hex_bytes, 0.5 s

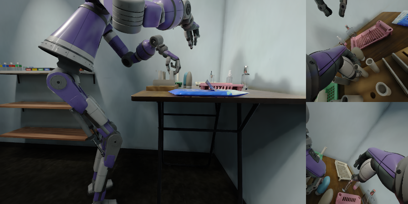R 222 -195 820, 33 82 47, 47 -58 67, 24, tips 15 27 125, 23 66 125, 6 67 126, -10 40 66. L 123 -44 883, 0 100 -1, -99 0 14, 14, tips 15 -33 124, 24 -61 125, 6 -63 125, -10 -40 60. Base. Camera 806, 0 16 99, 100 0 0

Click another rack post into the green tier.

800800800800800800BEB80080080080080080080080080080080080080080173A800800800FFF8008008008008008008008008008007F37E2800800800
